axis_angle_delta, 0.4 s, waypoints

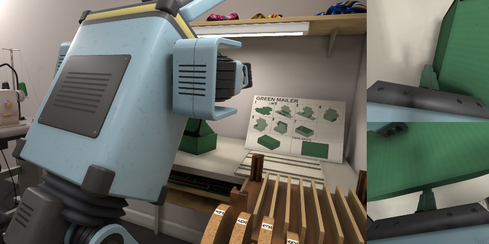R 440 118 101, 14 -3 -99, -13 -99 1, 0. L 615 106 40, -4 -19 -98, -99 13 1, 0. Base. Camera -471 -528 335, 82 55 -17, 56 -83 5

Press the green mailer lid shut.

right position: 1.3 -0.2 -0.4; rotation: 0.01 -0.94 -0.35 0.3
left position: -0.1 0.0 -1.4; rotation: -0.68 -0.71 -0.17 0.4
base: 0.0 0.0 0.0
